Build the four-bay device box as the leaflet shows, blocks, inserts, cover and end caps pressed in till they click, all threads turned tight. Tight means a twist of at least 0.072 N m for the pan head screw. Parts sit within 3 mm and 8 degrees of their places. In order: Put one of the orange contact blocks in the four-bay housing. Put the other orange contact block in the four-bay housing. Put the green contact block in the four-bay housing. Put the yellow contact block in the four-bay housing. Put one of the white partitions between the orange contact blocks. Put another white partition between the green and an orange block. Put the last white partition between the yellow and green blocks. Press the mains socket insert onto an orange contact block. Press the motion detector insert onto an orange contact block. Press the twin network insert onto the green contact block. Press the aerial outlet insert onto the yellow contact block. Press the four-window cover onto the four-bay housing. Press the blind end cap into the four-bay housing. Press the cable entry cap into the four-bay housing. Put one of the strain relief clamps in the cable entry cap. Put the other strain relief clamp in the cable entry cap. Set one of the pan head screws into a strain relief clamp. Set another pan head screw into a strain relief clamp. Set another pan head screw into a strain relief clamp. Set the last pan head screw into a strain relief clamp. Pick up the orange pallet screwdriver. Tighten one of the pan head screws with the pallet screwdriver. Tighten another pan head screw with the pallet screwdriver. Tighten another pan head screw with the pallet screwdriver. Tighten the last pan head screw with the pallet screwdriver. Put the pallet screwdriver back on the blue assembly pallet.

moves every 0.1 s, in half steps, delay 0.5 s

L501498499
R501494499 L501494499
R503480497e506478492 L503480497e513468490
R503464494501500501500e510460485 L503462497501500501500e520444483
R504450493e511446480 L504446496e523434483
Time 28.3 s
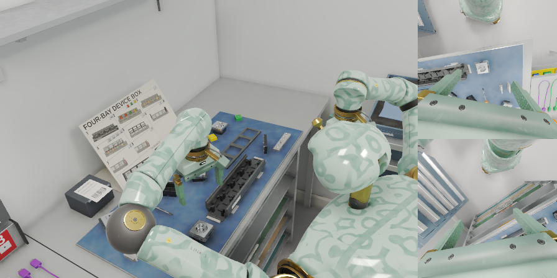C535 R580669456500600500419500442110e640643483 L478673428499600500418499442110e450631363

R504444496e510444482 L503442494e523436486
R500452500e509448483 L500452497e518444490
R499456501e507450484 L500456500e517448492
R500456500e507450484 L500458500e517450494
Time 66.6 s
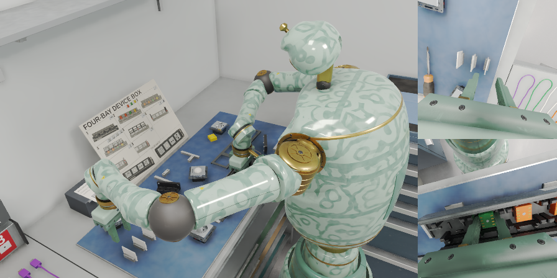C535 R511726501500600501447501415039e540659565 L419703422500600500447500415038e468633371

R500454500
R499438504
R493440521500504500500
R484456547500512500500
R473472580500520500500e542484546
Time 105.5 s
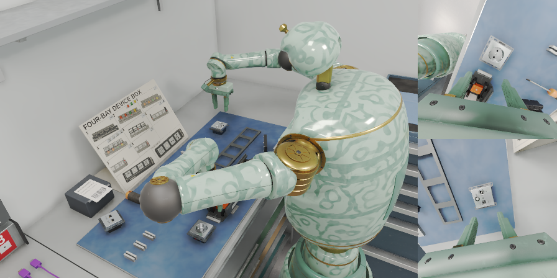C535 R496704597500600500415500553043e567646587 L480710448500600501407500536067e463635381

hold
L501510501
L500526503500502500500
L500540503
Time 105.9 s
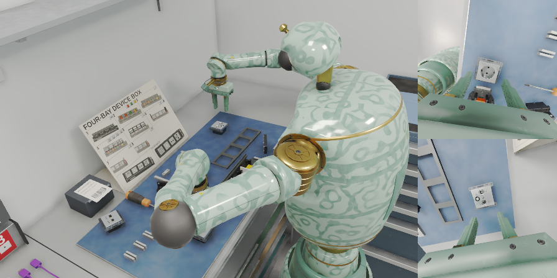C535 R496704597500600500415500553043e567646587 L475712440500600500415500553067e468637370

L501544501
L500538500
L500526500
L500516500
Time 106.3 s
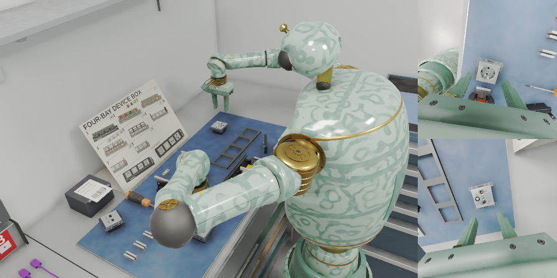C535 R496703597500600500415500553043e567646587 L475713440500600500416500553067e468638371

hold
hold
hold
L500498500501500501460
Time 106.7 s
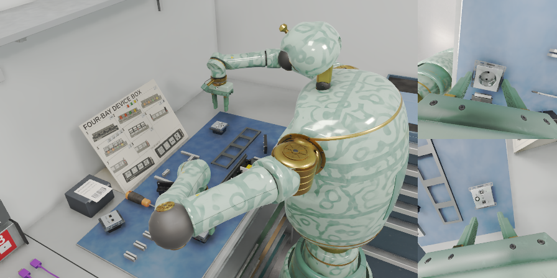C535 R496704597500600500415500553043e567646587 L475722440500600500416501554067e466641373

L500498500501500501460
L501498499500500500460
L501500499500500500490
L500492500500500500490
L501478501500500500490
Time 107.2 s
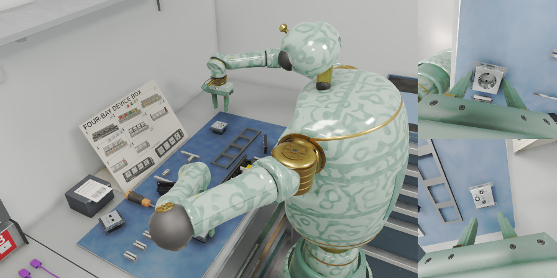C535 R496704597500600500415500553043e567646587 L475723440500600500416500554067e466642373

L501464501
L501456499
L501450499
L503448500
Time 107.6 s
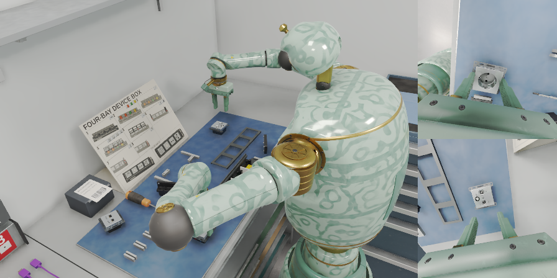C535 R496704597500600500415500553043e567646587 L475723440500600500416500554054e466643373

L504448504500492500500
L508452511500480500500e497468511
L515460524500462500500
L522472537500444500500
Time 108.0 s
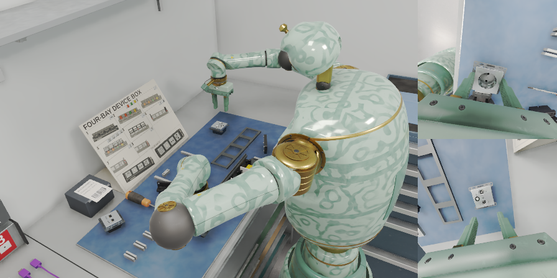C535 R496704597500600500415500553043e567646587 L475715440500600500416500554054e467640372

L525484545500430500500
L527494550500424500500
L528498548501424499500
L528498548501424499500
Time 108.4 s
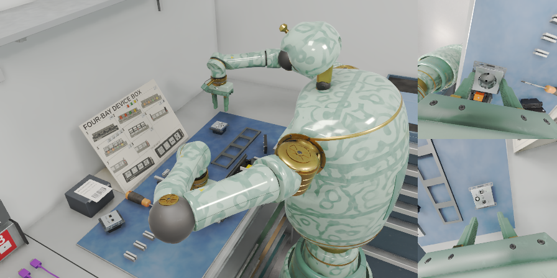C535 R496703597500600500415500553043e567646587 L476705442499600500411499545054e468635371

L527500547501424501500
L527506547501424501500
L528512545503426500500
L527516544501428499500
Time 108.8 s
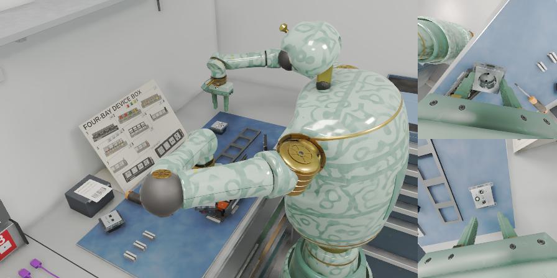C535 R496704597500600500415500553043e567646587 L481702451499600500400499497054e463628383

L524516538501438499500
L517514528501454499500
L510508516501474501500
hold
